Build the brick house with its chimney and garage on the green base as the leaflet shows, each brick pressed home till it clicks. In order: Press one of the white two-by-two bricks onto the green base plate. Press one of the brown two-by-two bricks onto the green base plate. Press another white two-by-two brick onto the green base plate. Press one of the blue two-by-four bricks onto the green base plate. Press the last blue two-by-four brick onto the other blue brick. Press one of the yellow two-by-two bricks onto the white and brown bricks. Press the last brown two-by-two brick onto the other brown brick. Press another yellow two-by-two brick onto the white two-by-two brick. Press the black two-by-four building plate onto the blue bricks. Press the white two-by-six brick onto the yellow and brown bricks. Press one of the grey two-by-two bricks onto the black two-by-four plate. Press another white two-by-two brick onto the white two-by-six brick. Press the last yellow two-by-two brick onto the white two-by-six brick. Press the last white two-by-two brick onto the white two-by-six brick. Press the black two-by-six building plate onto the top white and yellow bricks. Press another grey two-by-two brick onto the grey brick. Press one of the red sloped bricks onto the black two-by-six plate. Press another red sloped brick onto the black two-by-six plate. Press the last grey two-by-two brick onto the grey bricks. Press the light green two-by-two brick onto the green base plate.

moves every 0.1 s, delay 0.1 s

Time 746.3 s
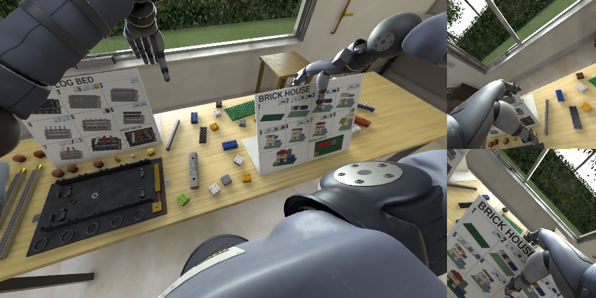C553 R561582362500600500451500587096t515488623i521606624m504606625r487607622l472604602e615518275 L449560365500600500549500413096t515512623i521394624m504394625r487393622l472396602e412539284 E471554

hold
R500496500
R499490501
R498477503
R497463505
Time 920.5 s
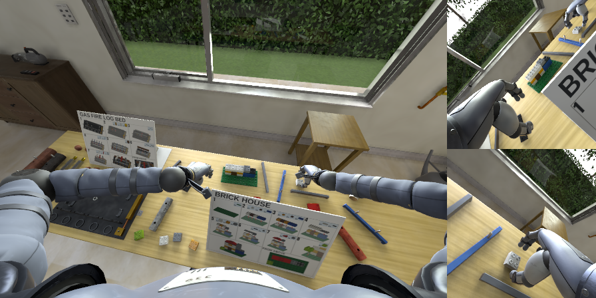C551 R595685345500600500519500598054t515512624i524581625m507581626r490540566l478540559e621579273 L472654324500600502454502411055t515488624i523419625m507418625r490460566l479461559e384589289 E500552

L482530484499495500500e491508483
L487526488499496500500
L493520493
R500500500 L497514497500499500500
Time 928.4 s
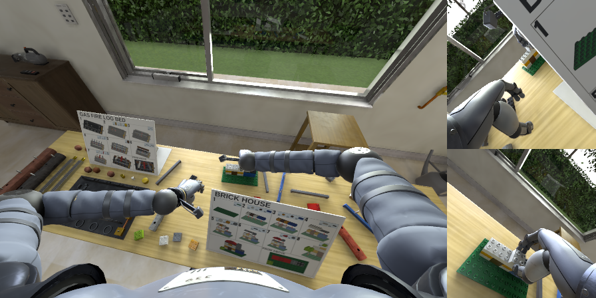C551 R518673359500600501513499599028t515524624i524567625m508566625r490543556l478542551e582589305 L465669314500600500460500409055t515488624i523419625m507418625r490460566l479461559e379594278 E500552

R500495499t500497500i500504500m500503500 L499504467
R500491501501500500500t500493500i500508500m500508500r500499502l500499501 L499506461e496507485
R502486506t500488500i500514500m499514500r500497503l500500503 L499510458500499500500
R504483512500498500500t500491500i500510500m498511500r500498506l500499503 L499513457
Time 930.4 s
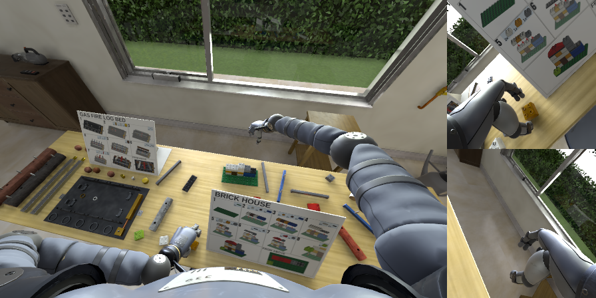C551 R538665399499600500466500594054t515512624i524581625m507581625r490540566l479539560e576581311 L464685275500600500461500408055t515488624i523419625m507418625r490460566l479461559e378607259 E500552

L500511499t500488500i500512500m499511500
L500512499501500500500t500488500m500511500
L500510500t500489500i500512500m500511500
Lt500491500i500510500m500510500
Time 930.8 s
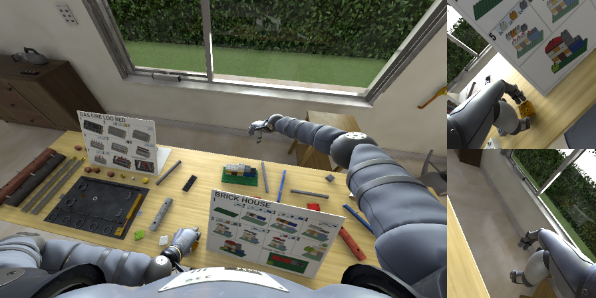C551 R538665399499600500466500594054t515512624i524581625m507581625r490540566l479539560e576581311 L463690274500600500460500408031t515476624i523431625m506430625r490460566l479461559e379608258 E500552

L501501500t500496500i500505500m500504500
Lt501493498i500503499m500502499
Lt503474491i499511496m499509495r500499498l500499498
Lt505459482i498519493m499518492r500500497l501500497
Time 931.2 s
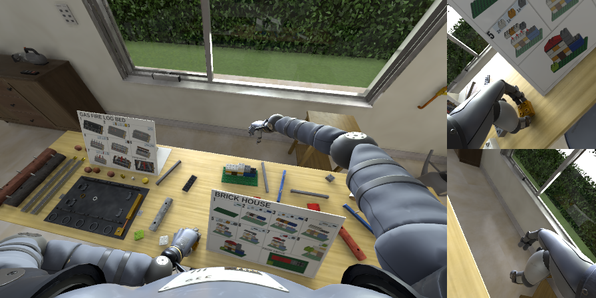C551 R538665399499600500466500594054t515512624i524581625m507581625r490540566l479539560e576581311 L464690275500600500461500408028t515475624i524433626m506432625r490460566l479461559e380609258 E500552

Lt505457479i497522491m499520490r500500497l501499497
Lt505457479i496525491m499522490r500500497l501499497
Lr500500497
Lt506457479r500500497l500500498
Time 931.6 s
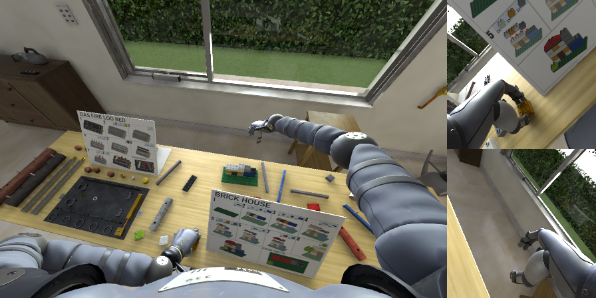C551 R538665399499600500466500594054t515512624i524581625m507581625r490540566l479539560e576581311 L464690274500600500461500408025t515473624i523433625m506433624r490460562l479460555e380609258 E500552

L500495500r500500497l500500498
L499489500
L500481501i498525490r500499497l500499498e495493504
L501474504500499500500e495492506
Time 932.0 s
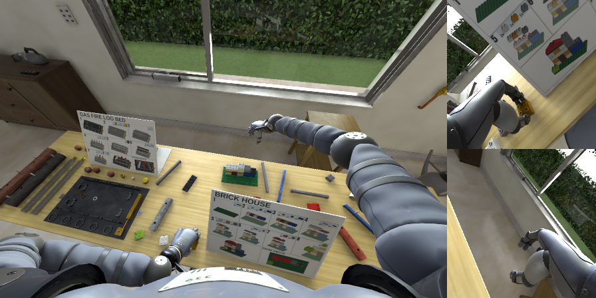C551 R538665399499600500466500594054t515512624i524581625m507581625r490540566l479539560e576581311 L464685275500600500461500408025t515473624i522433626m505433624r490460558l479460553e378607259 E500552

L502469513500496500500e496492508
L504467524500493500500t505457479m500521491r499499499l500499499
L507467534500491500500
L509470541499489500500
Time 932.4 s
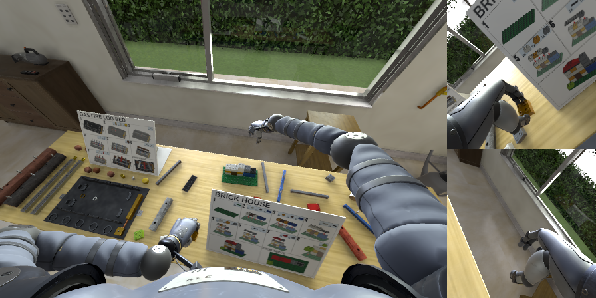C551 R538665399499600500466500594054t515512624i524581625m507581625r490540566l479539560e576581311 L465673282500600501468501405025t515473624i522433625m506433625r490459557l478459551e378605262 E500552

L509472545499487500500i498524491r500499499e515502526
L509472545500487500500e517501528
L509472545501487501500t505459480i498523491m498521491r500499499e519501528
L509474545500487501500e521500527
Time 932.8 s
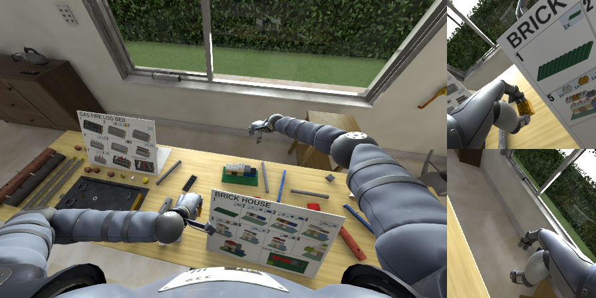C551 R538665399499600500466500594054t515512624i524581625m507581625r490540566l479539560e576581311 L469660301500600500486500401025t515473624i524434625m507433625r490458556l478458551e383605272 E500552

L511476546500488500500t505460481i497522492m498520491e523499528
L514479546500489500500e525499528
L520486546501493500500t505460482e529500527
L526495545501497500500e531501525
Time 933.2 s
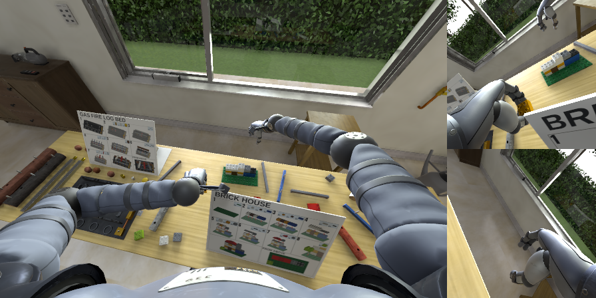C551 R538665399499600500466500594054t515512624i524581625m507581625r490540566l479539560e576582311 L474650322500600499504499400025t515473624i524433625m505433625r490457556l478458551e393605284 E500552

L530505542500501500500e533502522
L533512538500504500500e533502519
L535516536501506500500e534501517
L536518534501507500500
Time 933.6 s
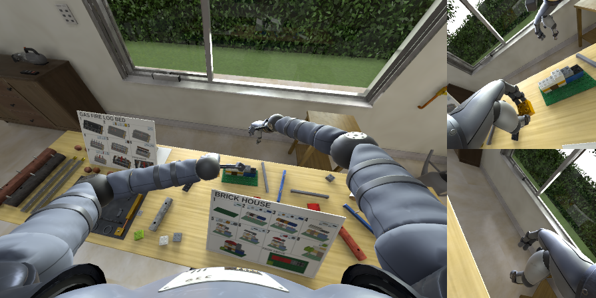C551 R538665399499600500466500594054t515512624i524581625m507581625r490540566l479539560e576581311 L488653340500600499501499400025t515473624i524433625m505433625r490457556l478458551e407605294 E500552

L535518532501507499500
L532518530501507499500
L527516526501506500500
L522514521501505500500
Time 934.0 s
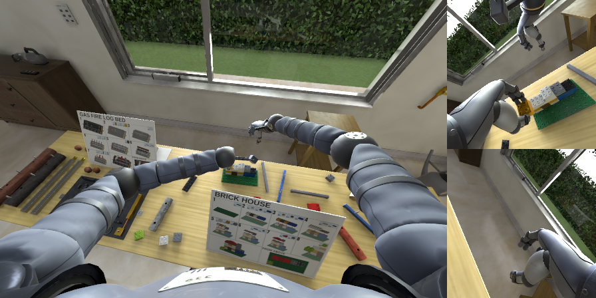C551 R538665399499600500466500594054t515512624i524581625m507581625r490540566l479539560e576581311 L503661354500600499491499400025t515473624i524433625m505433625r490457556l478458551e423605300 E500552

L516512515
L510510510501502499500
L505507505
L501506501500501500500
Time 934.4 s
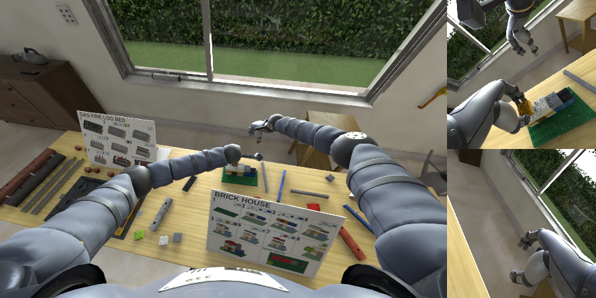C551 R538665399499600500466500594054t515512624i524581625m507581625r490540566l479539560e575581311 L509666360500600500487500401025t515473624i524433625m505433625r490457556l478458551e432605302 E500552

L500504499
hold
L500501500
hold
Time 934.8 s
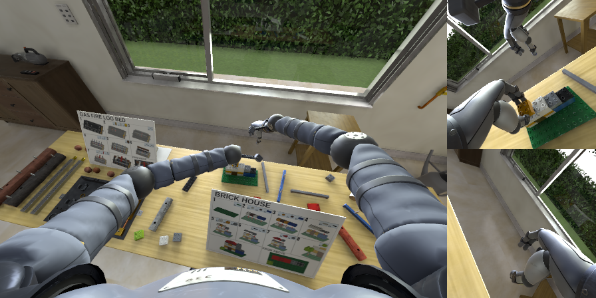C551 R538665399499600500466500594054t515512624i524581625m507581625r490540566l479539560e576581311 L509667360500600499486499401025t515473624i524433625m505433625r490457556l478458551e433606301 E500552

hold
hold
L498501500499499500500
L497502500498498501500
L498506502496498501500
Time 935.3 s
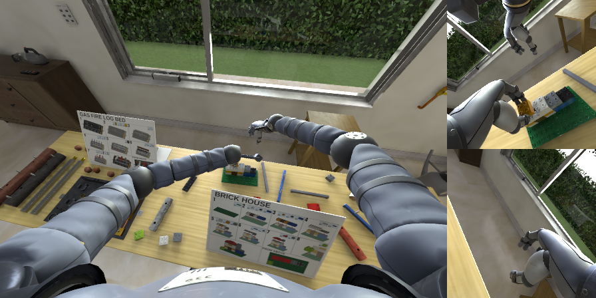C551 R538665399499600500466500594054t515512624i524581625m507581625r490540566l479539560e576581311 L509667360500600498487498401025t515473624i524433625m505433625r490457556l478458551e433606301 E500552

L501509503494499501500e509496504
L501510503493500501500e511495505
L501508503492500501500
L501506502
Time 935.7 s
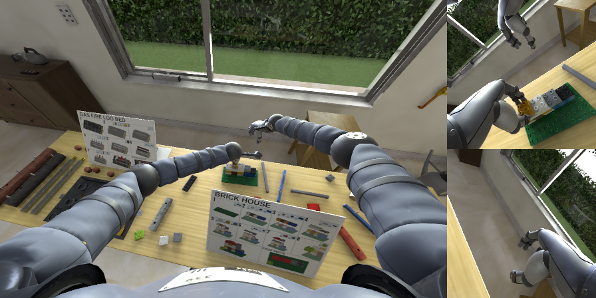C551 R538665399499600500466500594054t515512624i524581625m507581625r490540566l479539560e576581311 L509671361498599489488489401025t515473624i524433625m505433625r490457556l478458551e436605303 E500552

L501503500
L501501497
L501501496501500500500
L500502495507500499500
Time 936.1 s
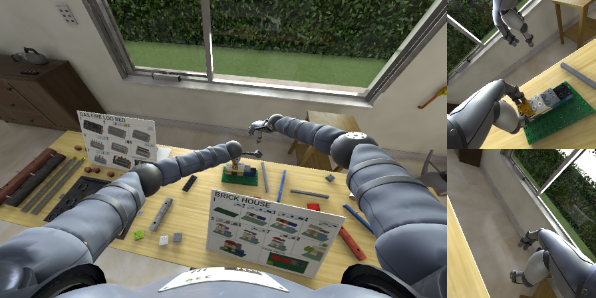C551 R538665399499600500466500594054t515512624i524581625m507581625r490540566l479539560e576581311 L509673361498599487489486402025t515473624i524433625m505433625r490457556l478458551e439604303 E500552

L500503494513500498500t505461482
L500505495510500498500
L500508497504500499500
L500511499
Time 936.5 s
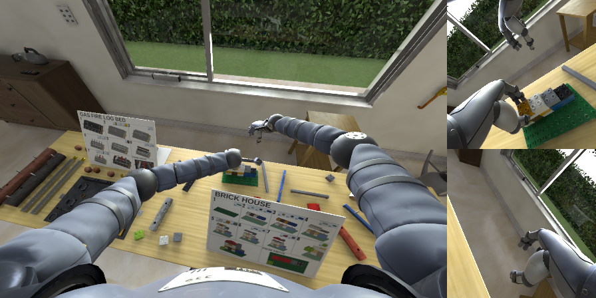C551 R538665399499600500466499594054t515512624i524581625m507581625r490540566l479539560e576581312 L510673360500600500489500401025t515473624i524433625m505433625r490457556l478458551e435608301 E500552

L500513499t505460481i497523491
hold
Lt506457479m500520491
L499511499i497523491m500521491
Lt506456478
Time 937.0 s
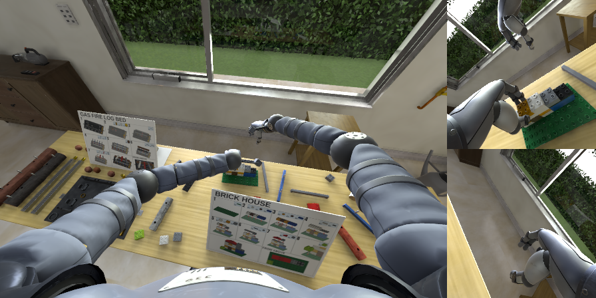C551 R538665400499600500466499594054t515512624i524581625m507581625r490540566l479539560e576582312 L510674361501600501488501401025t514474624i522434625m506434624r490457556l478458551e436608301 E500552

L499510499499500501500
Li499524491
Lt505466486i499518494m500516493
L499505499t501487497i499506498m500506498
L500500499t500501500i499499500m500499500
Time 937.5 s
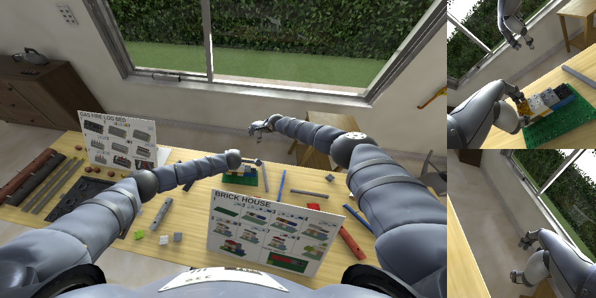C551 R538665400499600500466499594054t515512624i524581625m507581625r490540566l479539560e576582312 L510674360500600501488501401026t515474624i522433625m506433624r490457556l478458551e435608300 E500552

L500499499t499502500i499498500m500498500
R500500500 L500498499t500503500i499497500m500497500
L500495499501500499500t500503500i499496500m500497500
L499491499t500512500i500488500m500488500r500500503l500502504
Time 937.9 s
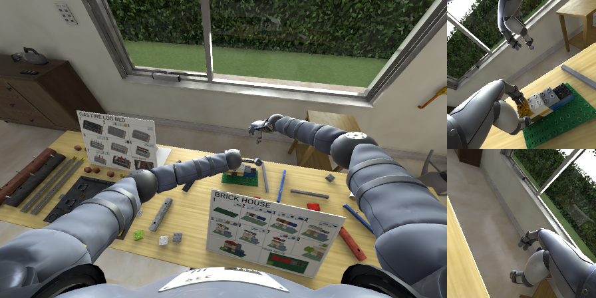C551 R538665399499600500466500594054t515512624i524581625m507581625r490540566l479539560e576581311 L509673359500600500488500401032t514477624i521430625m506430625r490457556l478458551e435608300 E500552

L494485496t501511500i502489500r500501504l500501503e488495503
L488481493500498500500r500502507l501502506e481494503
L477482486500497500500r500501504l501501504e472497498
L467485479500496500500r500500504l500500503e464500492
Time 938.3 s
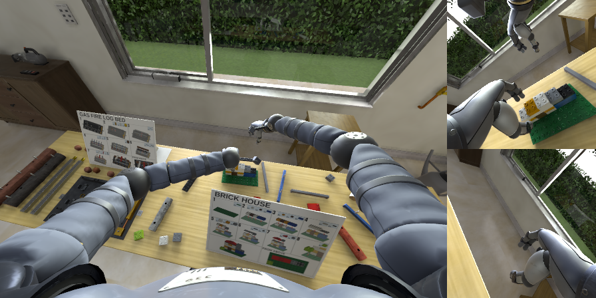C551 R538665399499600500466500594054t515512624i524581625m507581625r490540566l479539560e575581311 L506666357501600501490501400054t515488624i523419625m506419625r490459561l478460556e430606300 E500552

L460488474500494500500r500500502l500500502e459501488
L457490472500494500500r500500502e458500485
L456492471499494500500r500500502e458498482
L456491472499494500500l501500501e459496481
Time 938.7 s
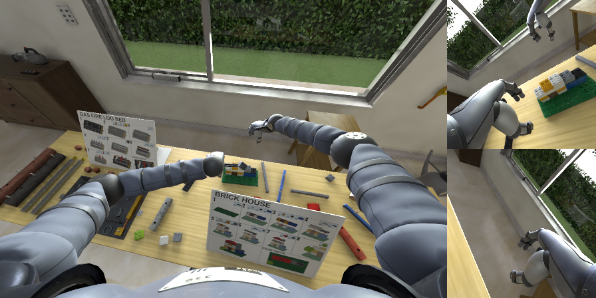C551 R538665399499600500466500594054t515512624i524581625m507581625r490540566l479539560e576582311 L488661346501600502498502400055t515488624i523419625m506419625r490459564l478461559e413607296 E500552

L456491471499494501500r500501501e460495479
L456491471500494501500e461492477
L456491471500494500500e461489475
L457492471499494500500e462487474
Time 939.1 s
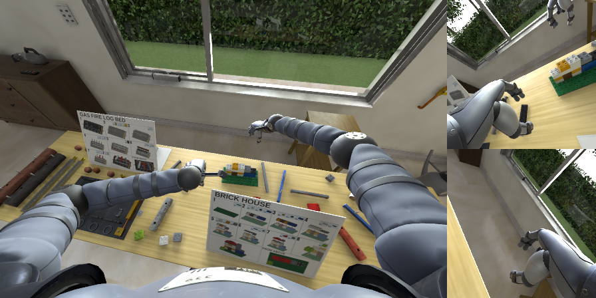C551 R538665399499600500466500594054t515512624i524581625m507581625r490540566l479539560e576582311 L469657333501600502508502400055t515488624i523419625m506419625r490460566l479461559e394604286 E500552

L457494470499495500500e465485472
L459497469500495500500
L463504465500496500500
L468511461499497501500
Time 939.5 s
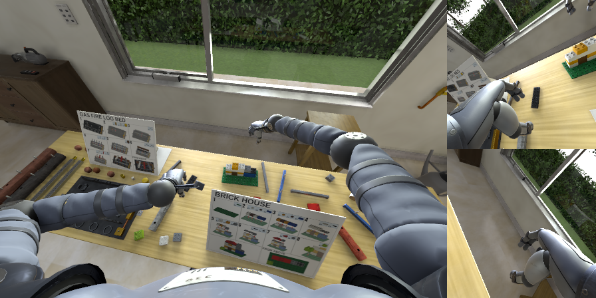C551 R538665399499600500466500594054t515512624i524581625m507581625r490540566l479539560e576581311 L450655319501600502516502401055t515488624i523419625m506419625r490460566l479461559e378598273 E500552

L474519459499499501500
L480526459
L484529459500501500500e489494476
L486530459499502500500
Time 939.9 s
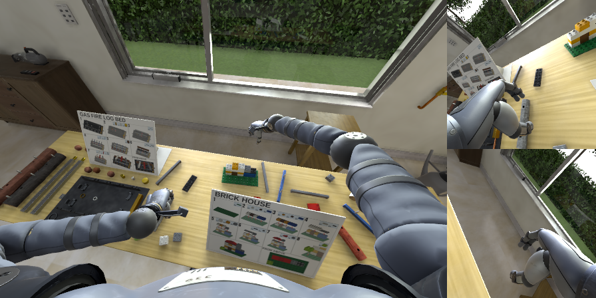C551 R538665399499600500466500594054t515512624i524581625m507581625r490540566l479539560e576582311 L440664302500600501517501401055t515488624i523419625m506419625r490460566l479461559e369593259 E500552

L488530461499502500500
L489528464
L490524469500501500500
L491521475
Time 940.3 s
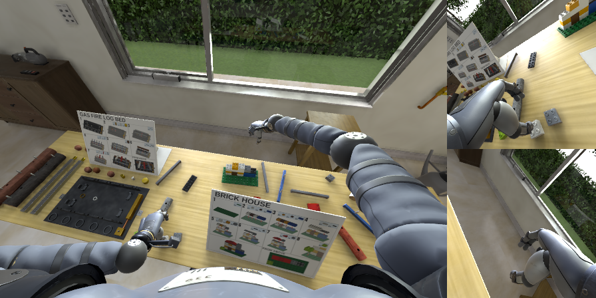C551 R538665399499600500466500594054t515512624i524581625m507581625r490540566l479539560e576582311 L434678284500600501515501401055t515488624i523419625m506419625r490460566l479461559e366593248 E500552

L494517482500501500500
L497513489
L499509495
L500506499
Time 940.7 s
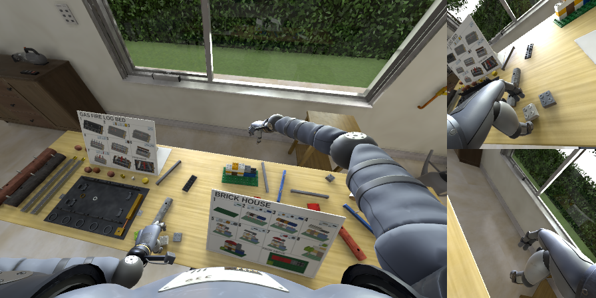C551 R538665399499600500466500594054t515512624i524581625m507581625r490540566l479539560e576582311 L432684278500600501514501401055t515488624i523419625m506419625r490460566l479461559e366594246 E500552

L500504500
hold
hold
L500500500
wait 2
L500505500499501501500t500491500i500508500m500508500
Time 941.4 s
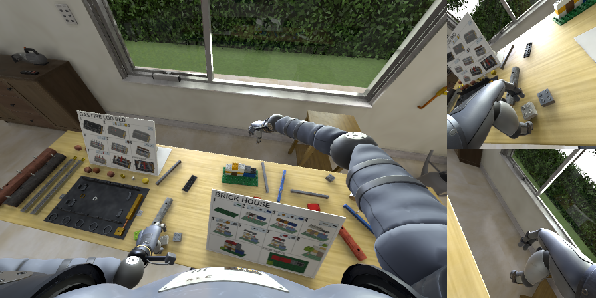C551 R538665399499600500466500594054t515512624i524581625m507581625r490540566l479539560e576582311 L432685278500600501514501401055t515488624i523419625m506419625r490460566l479461559e367595246 E500552

L500510501t500487500i500512500m500511500
L500511501499501500500t500488500i500512500m500511500
L500509500t500490500i500512500m500511500e502503504
L499505500t500491500i500505500m500509500
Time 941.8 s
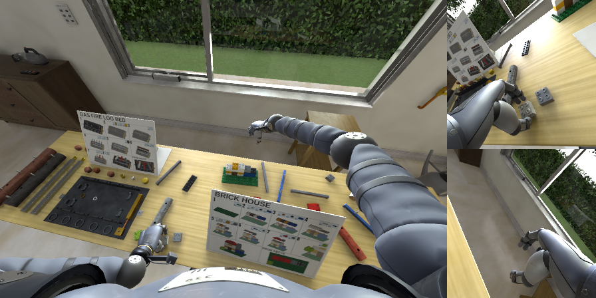C551 R538665399499600500466500594054t515512624i524581625m507581625r490540566l479539560e576581311 L432688278500600499512499401034t515477624i523429625m506428625r490460566l479461559e368596246 E500552

Lt500502500i500501500m500499500
Lt501484495i499508497m500505497r500500499l500500499
Lt503467487i498517494m500514493r500500497l500500497
Lt506456479i497523491m499520491
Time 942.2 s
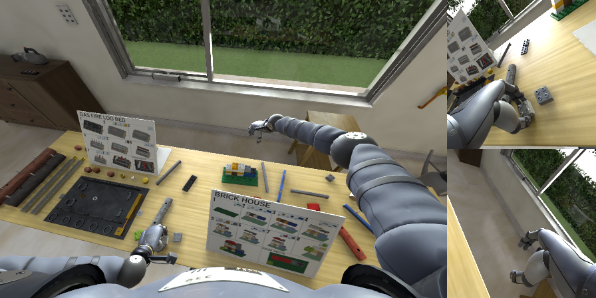C551 R538665399499600500466500594054t515512624i524581625m507581625r490540566l479539560e576581311 L432689278500600499512499401028t515476624i523433625m506432625r490460566l479461559e368596247 E500552

Lt506458480m499520491r500500497
Lt506458479i497524491m499522491r500500497l501499498
Li498525491l501499498
Lr500500497l501499498
